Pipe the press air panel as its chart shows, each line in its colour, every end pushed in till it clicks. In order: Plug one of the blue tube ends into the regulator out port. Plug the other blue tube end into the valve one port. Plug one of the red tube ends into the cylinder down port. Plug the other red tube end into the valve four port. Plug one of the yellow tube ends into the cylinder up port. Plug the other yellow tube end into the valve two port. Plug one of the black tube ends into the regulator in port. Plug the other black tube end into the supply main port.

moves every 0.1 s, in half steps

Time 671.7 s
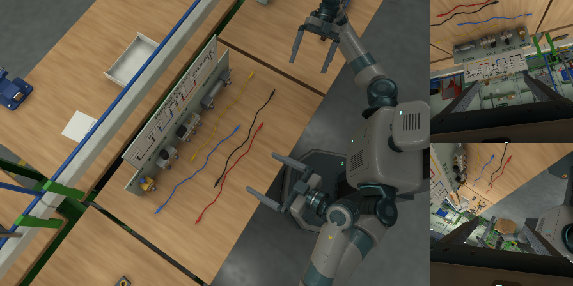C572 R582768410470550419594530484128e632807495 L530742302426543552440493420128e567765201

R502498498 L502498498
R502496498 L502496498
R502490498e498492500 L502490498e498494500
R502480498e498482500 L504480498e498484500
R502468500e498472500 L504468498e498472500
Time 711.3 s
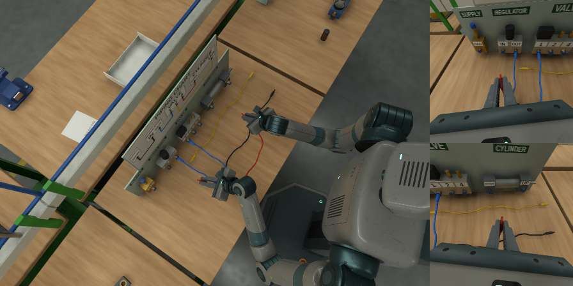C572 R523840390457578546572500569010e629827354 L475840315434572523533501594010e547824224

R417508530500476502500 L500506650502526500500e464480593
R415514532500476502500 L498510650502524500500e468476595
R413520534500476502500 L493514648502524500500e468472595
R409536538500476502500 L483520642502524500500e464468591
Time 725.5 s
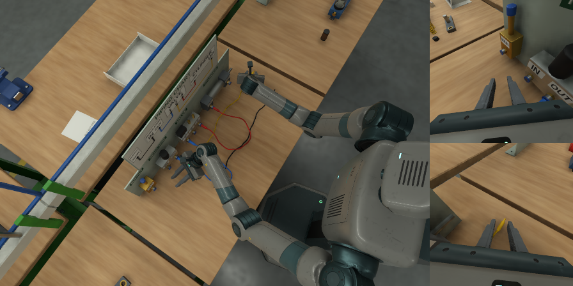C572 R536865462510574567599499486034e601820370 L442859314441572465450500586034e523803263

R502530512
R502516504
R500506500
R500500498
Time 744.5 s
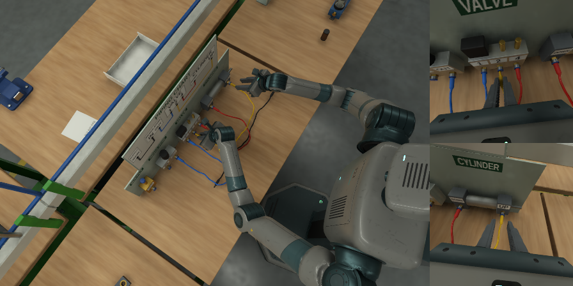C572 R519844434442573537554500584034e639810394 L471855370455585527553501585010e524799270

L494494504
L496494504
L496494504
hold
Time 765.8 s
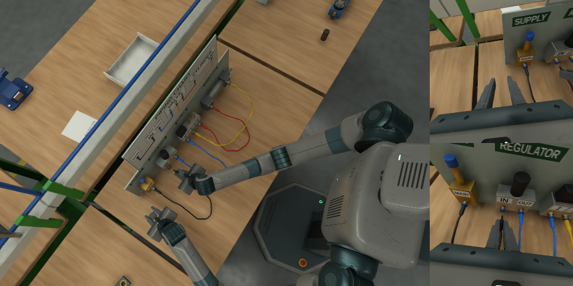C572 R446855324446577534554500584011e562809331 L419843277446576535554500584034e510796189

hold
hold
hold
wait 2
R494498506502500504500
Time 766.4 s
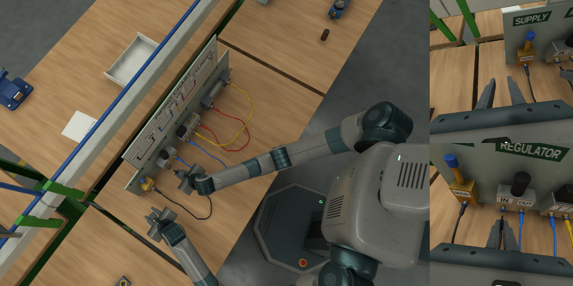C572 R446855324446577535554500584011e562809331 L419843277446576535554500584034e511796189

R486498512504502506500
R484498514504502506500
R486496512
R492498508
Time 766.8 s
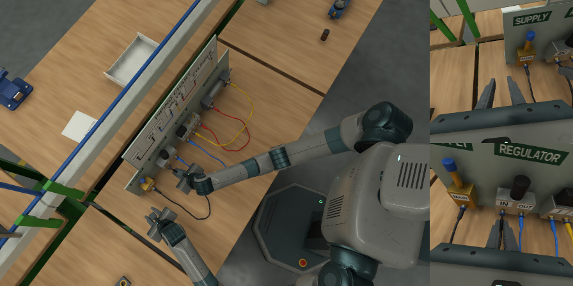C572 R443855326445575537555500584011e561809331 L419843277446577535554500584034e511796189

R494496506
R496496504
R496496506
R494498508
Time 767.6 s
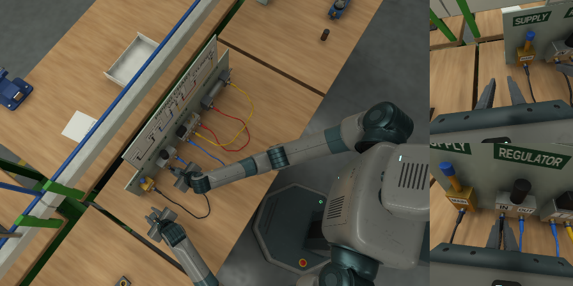C572 R440854327445575536555500584011e558807331 L419843277446576535554500584034e511796189

R480498516
R478498517
R480498518
R482496516
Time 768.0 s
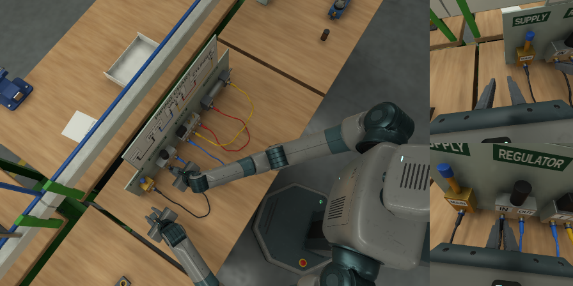C572 R439854328446576536555500583011e556805331 L419843277446576535554500584034e510796189

R484498516
R494498508
R506498500
R508498498
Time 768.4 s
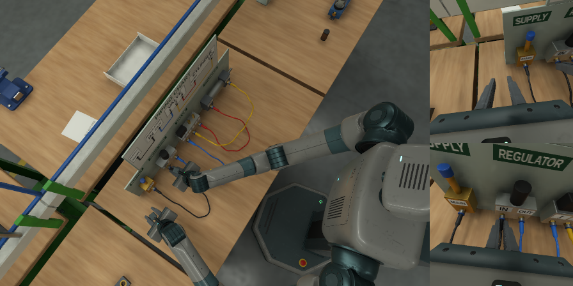C572 R439855328445575536555500584011e557806331 L419843277446577535554500584034e510796189

hold
hold
hold
R506498500
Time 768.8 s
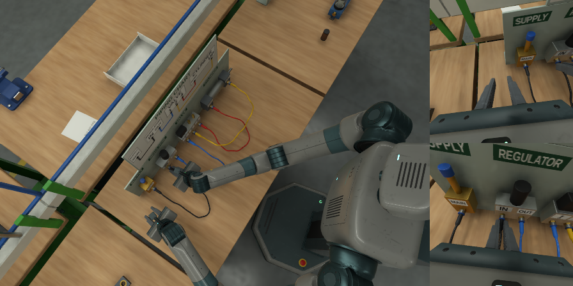C572 R439855328444575536555500584011e558807331 L419843277446577535554500584034e510796189

hold
R506498500500500500519
R502496502
hold
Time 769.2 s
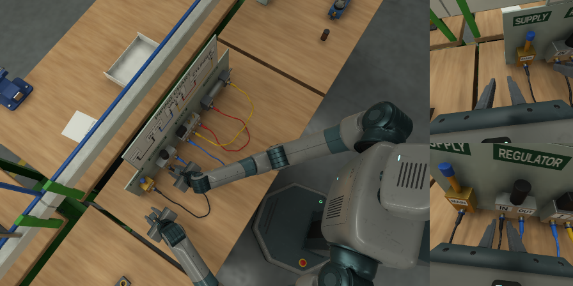C572 R440854328444575536555500584030e558807331 L419843277446576535554500584034e511796189

R498494504
R510486496500500500530 L510488498498500500526
R526470487 L522470489
R547450473 L539446477
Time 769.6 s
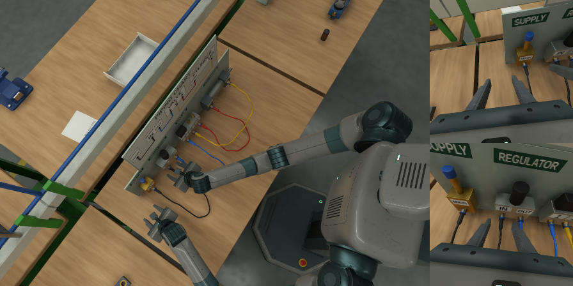C572 R441852327444575536555500584060e559807331 L420841276446577535554500584060e511796188

R559432465e526520495 L553426467
R565420462e524516495 L561416463
R565414462e512508508 L565412462
R559420463e502502514 L559420467
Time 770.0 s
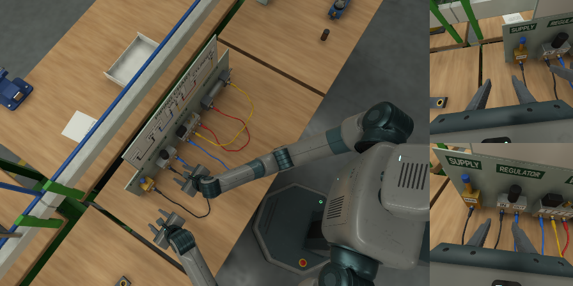C572 R451839320444575536554500584060e564811331 L430827270446576535554500584060e512793179

R549436471e498500512 L549432473
R534456481 L534454481
R520474490 L520474490
hold
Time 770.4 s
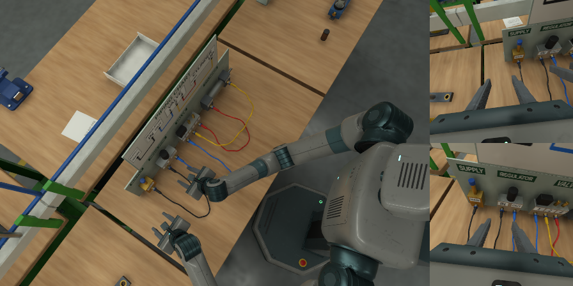C572 R457832317444575536555500584060e564811332 L435820267446577535554500584060e513789173

hold
hold
hold
hold
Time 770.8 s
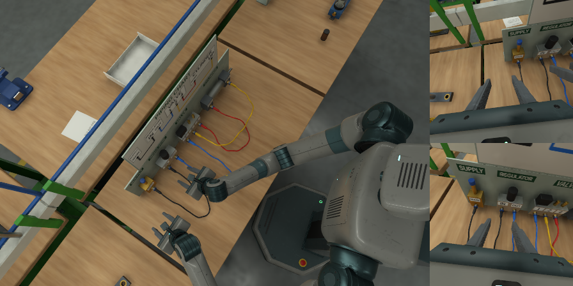C572 R457832317444575536555500584060e564811332 L435820267446577535554500584060e513789173

hold
hold
hold
hold
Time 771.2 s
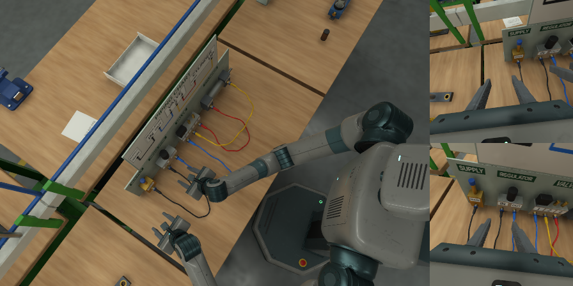C572 R457832317444575537555500584060e564811332 L435820267446577535554500584060e513789173

done
